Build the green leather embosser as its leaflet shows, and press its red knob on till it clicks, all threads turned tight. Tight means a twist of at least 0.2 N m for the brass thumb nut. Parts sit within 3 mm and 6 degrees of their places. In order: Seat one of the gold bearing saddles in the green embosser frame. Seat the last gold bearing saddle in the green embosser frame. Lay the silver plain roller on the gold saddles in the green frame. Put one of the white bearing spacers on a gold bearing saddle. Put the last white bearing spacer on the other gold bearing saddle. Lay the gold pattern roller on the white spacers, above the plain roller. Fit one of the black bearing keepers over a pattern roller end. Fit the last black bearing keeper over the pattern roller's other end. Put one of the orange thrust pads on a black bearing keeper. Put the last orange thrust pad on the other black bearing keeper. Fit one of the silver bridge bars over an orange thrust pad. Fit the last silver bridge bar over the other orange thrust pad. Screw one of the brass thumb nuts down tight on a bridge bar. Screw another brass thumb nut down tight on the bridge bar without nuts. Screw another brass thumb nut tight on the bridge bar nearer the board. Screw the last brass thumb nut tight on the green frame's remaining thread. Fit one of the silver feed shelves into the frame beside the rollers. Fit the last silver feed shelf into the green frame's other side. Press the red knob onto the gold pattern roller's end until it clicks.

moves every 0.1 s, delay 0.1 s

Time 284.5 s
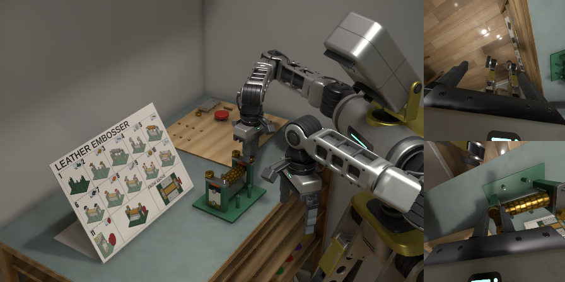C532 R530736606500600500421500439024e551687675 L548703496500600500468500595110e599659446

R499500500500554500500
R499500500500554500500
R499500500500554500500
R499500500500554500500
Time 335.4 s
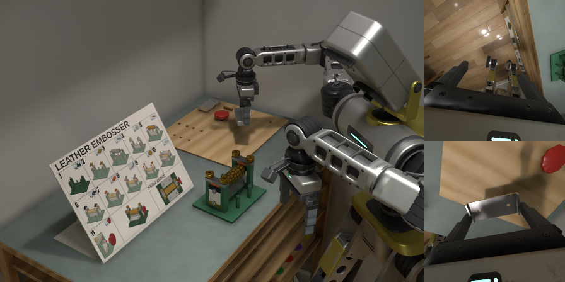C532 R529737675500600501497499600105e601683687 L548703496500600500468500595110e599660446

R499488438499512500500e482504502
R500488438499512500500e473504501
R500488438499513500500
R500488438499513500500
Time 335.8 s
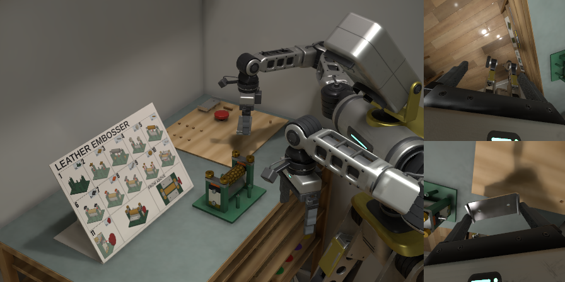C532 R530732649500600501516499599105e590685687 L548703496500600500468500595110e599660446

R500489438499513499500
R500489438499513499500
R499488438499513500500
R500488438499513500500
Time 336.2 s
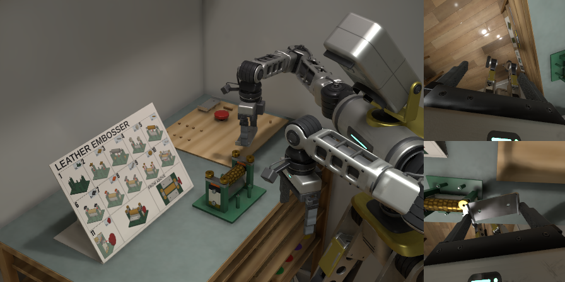C532 R530727622500600501535499594105e565688682 L548703496500600500468500595110e599660446

R500488438499512500500e434505464 Le500500500
R500491439499511500500
R500496441500511500500
R501514449500509500500
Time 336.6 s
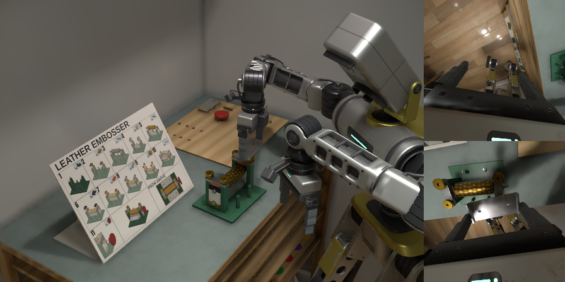C532 R530723595500600501550499586105e537690663 L548703496500600500468500595110e599660446

R500531461499508500500
R497543480499506500500
R494545497
R493535506499501500500
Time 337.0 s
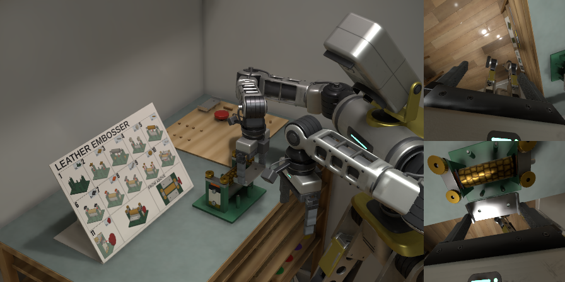C532 R529739585500600501557499582105e532697656 L548703496500600500468500595110e599660446

R492523508
R493513506
R496507503
R499503501
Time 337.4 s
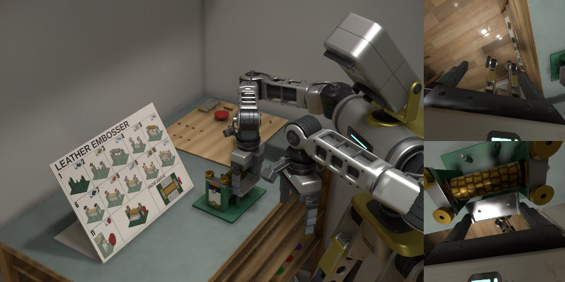C532 R526746587500600500558500582105e534699659 L548703496500600500468500595110e599660446

hold
hold
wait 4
R499503501
R498506501
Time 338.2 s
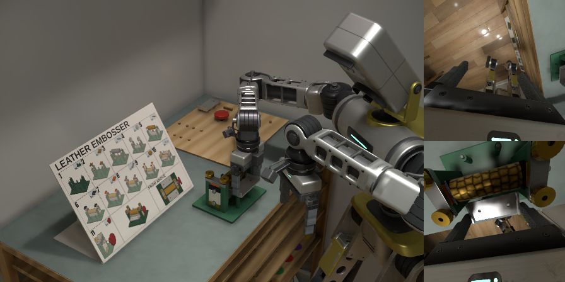C532 R526747587500600500558500582105e534699659 L548703496500600500468500595110e599660446

R498507501
R499506500
R500506500
R500505500
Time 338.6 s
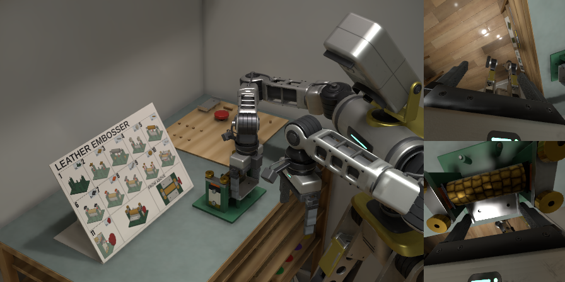C532 R526750587500600500558500582105e535700659 L548703496500600500468500595110e599660446

hold
hold
R500502500500500500510
hold
hold
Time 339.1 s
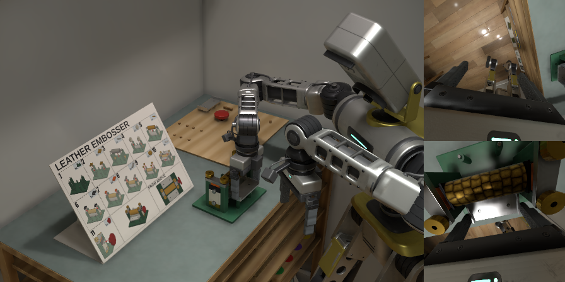C532 R526750587500600500558500582110e535701659 L548703496500600500468500595110e599660446

hold
R500495500
R500487500
R500479500e498490500
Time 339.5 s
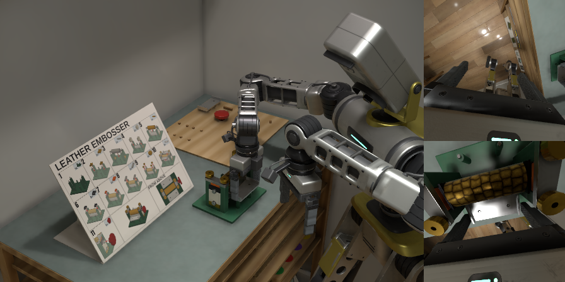C532 R526749588500600500558500582110e535700659 L548703496500600500468500595110e599660446

R500472500e497485499
R499463504
R499454511501500501500
R497460527
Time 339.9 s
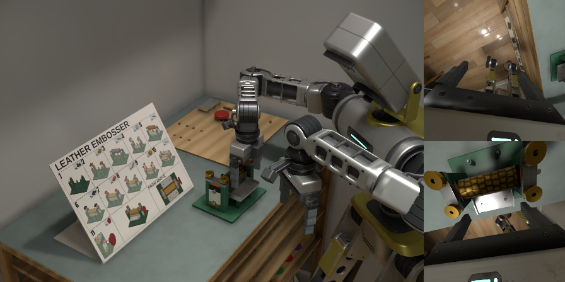C532 R526735589500600500558500582110e534693660 L548703496500600500468500595110e599660446

R494479547502500502500
R492496561503499503500
R491505565503499504500
R491508565504500505500
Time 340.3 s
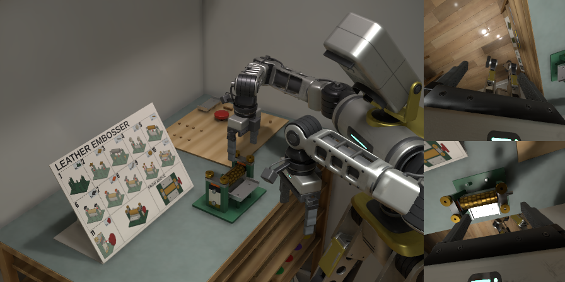C532 R523727610496600503557500582110e553690676 L548703496500600500468500595110e599660446

R491509564504500505500
R491509564504499505500
R491508565504499505500
R491508564505500505500e545494509
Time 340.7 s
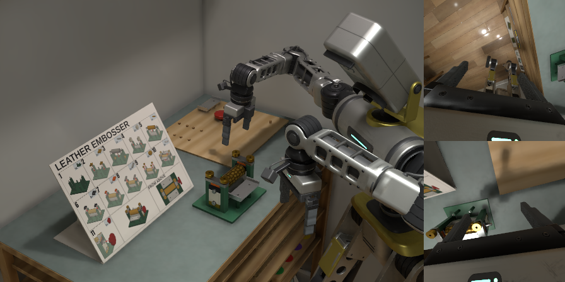C532 R518731639488599508557500582110e578686686 L548703496500600500468500595110e599660446

R491508564505500506500e540498505
R491508564504499506500
R491508564504499506500
R491508564505499506500
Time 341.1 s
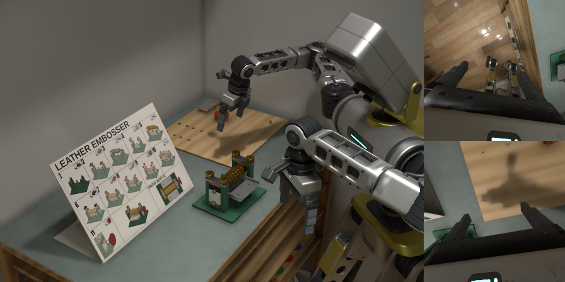C532 R514734667480597513556500583110e593684687 L548703496500600500468500595110e599660446

R490509564505499506500
R490509564504500506500e511503500
R490508564504500506500
R490508563504499506500
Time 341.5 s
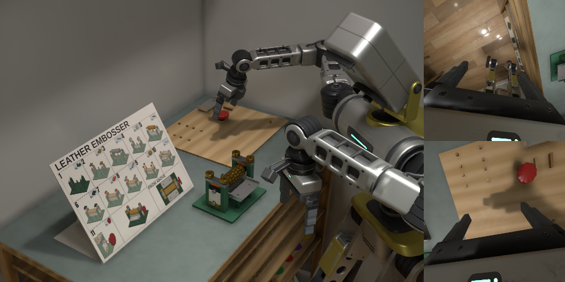C532 R510738695471594519555500583110e598684687 L548703496500600500468500595110e599659446

R490508563504499505500
R490508563503500505500
R490509563503500505500e481511501
R490510559503500504500
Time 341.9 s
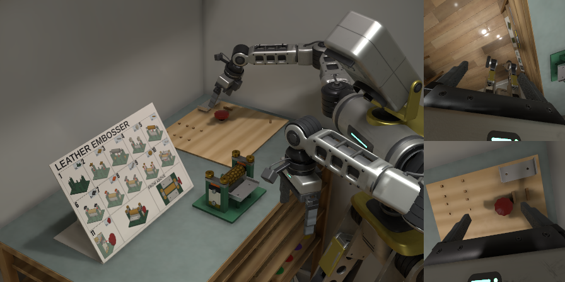C532 R507742724464591523555500584110e593686688 L548703496500600500468500595110e599659446

R490511551502500503500
R492511537
R494512521501500501500
R495511509
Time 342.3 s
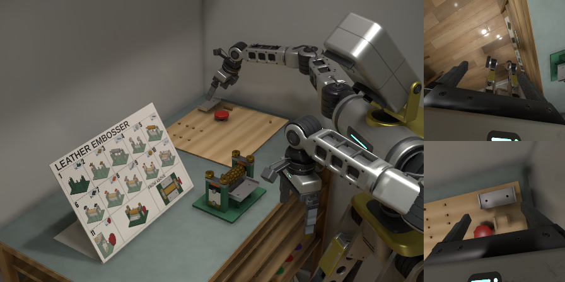C532 R504747744461589525555500584110e582689687 L548703496500600500468500595110e599660446

R497509502
R498505499
R499502499
hold
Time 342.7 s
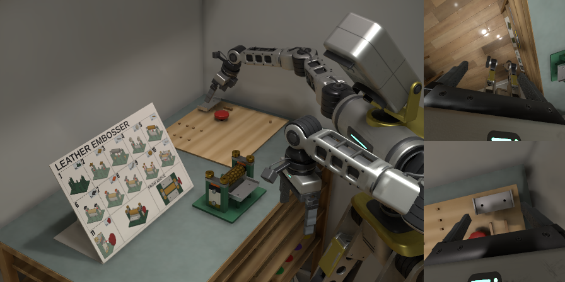C532 R503750745461588526555500584110e580690687 L548703496500600500468500595110e599660446

hold
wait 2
R496512501500500501500
R492523503
R491522504
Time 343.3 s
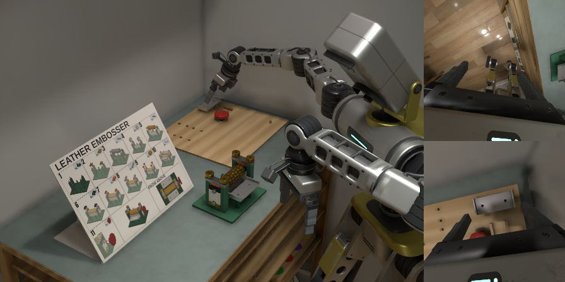C532 R502754746460588526555500584110e577691686 L548703496500600500468500595110e599660446

R493516504
R496510503
R497506502
hold
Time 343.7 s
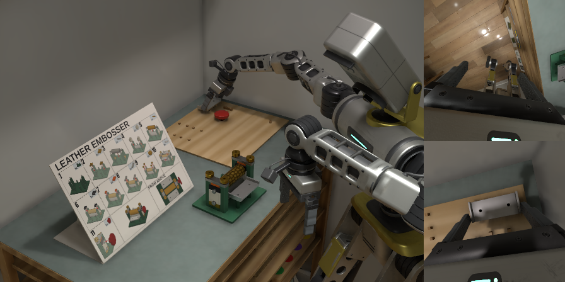C532 R499760747460588526555500584110e570692684 L548703496500600500468500595110e599660446

R500501500500499500460
R501500500500500500460
R500500500500500500460
R499500500500500500490
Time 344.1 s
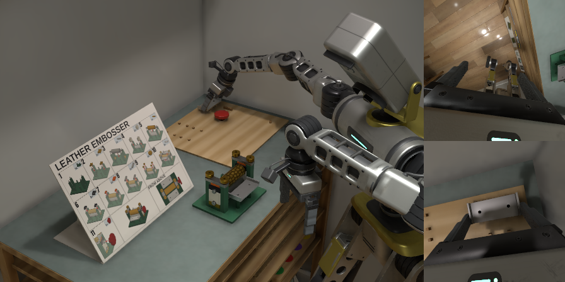C532 R499760747460588526554500584105e570692684 L548703496500600500468500595110e599660446

R500499500500500500490
R500492498500499500490
R500485493500497500500
R498482476500490500500
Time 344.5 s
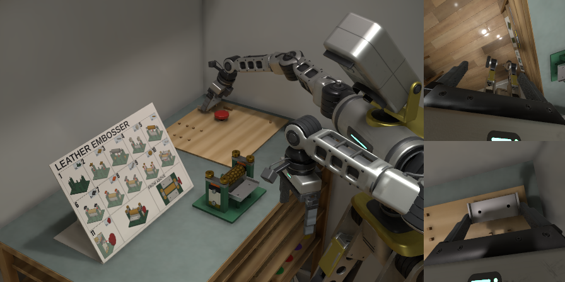C532 R499758746460588525553500585105e573691685 L548703496500600500468500595110e599660446

R496482458500482500500
R496483446500474500500
R496486438499467500500
R496488435499462500500e519506501
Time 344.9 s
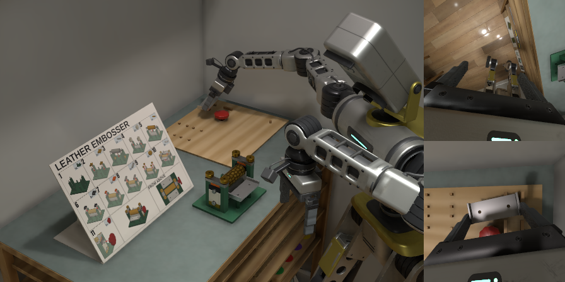C532 R498751727454588512525499597105e587690687 L548703496500600500468500595110e599660446

R496488434499459500500
R497489435499457500500
R498490436499456500500
R498490439499456500500
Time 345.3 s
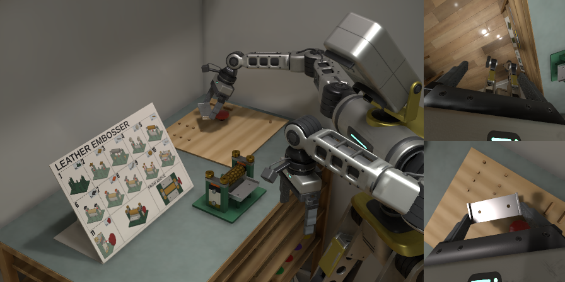C532 R497746699456588483464500593105e589692687 L548703496500600500468500595110e599660446

R499490441500456500500
R500489441500456500500
R501489443499457500500
R501490444499457499500
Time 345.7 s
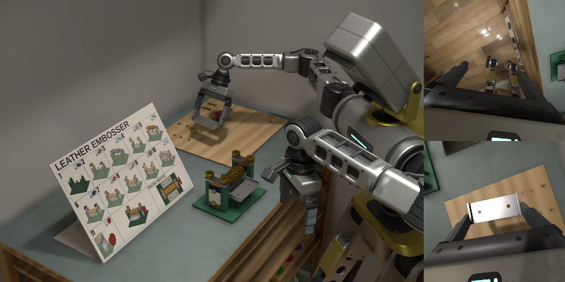C532 R497741674476588460414499551105e580691687 L548703496500600500468500595110e599660446

R502490445500457499500
R502489444500457500500
R502489444500457500500
R501489443500458500500
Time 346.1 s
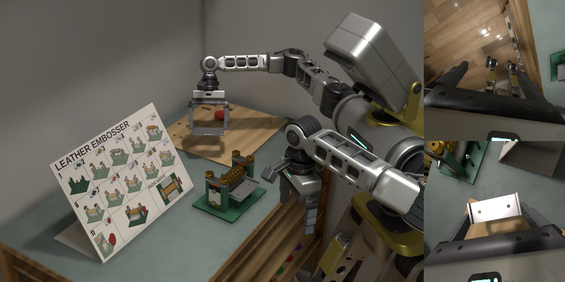C532 R498736649506588454401500487105e564689682 L548703496500600500468500595110e599660446

R501488442499460500500
R500488442499464500500e458492474
R500490443500468500500e458491470
R499496446500474500500e464492470
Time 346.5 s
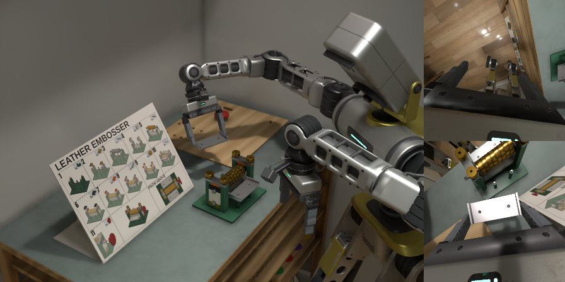C532 R498731624531588465425500434105e545686671 L548703496500600500468500595110e599659446

R499504452500481500500
R500513470500490500500
R503521489
R505523497
